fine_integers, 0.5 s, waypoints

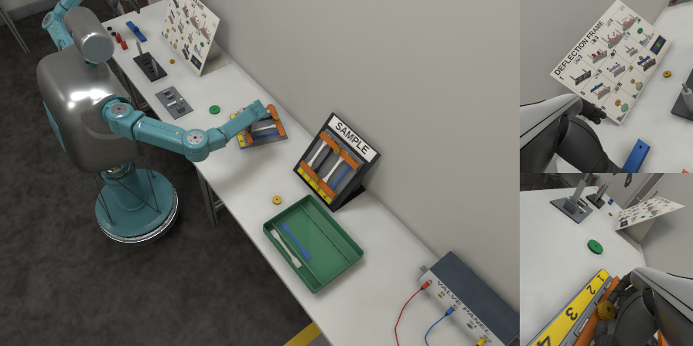R 549 -371 31, -1 -1 -100, 26 96 -1, 18, tips 16 24 106, 17 70 107, 6 44 74. L 428 503 172, 0 0 -100, -94 33 0, 96, tips 15 12 123, 21 -106 124, 4 -106 125. Base. Camera -34 -1287 1281, 32 45 -83, 81 -59 0
54868,-37109,3087,-4149,-31087,117,1801,1645,2387,10647,1686,7021,10739,604,4355,7409,42804,50309,17195,-18112,25639,24,9600,1518,1200,12309,2117,-10566,12424,410,-10620,12530,0,0,0

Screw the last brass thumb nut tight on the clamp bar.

54814,-36764,3036,7498,-30486,20,1233,1734,2661,10570,1770,6525,10660,605,4332,7331,42826,50323,17173,-18026,25724,-3,9600,1518,1200,12309,2119,-10566,12424,410,-10620,12530,1,34,-1
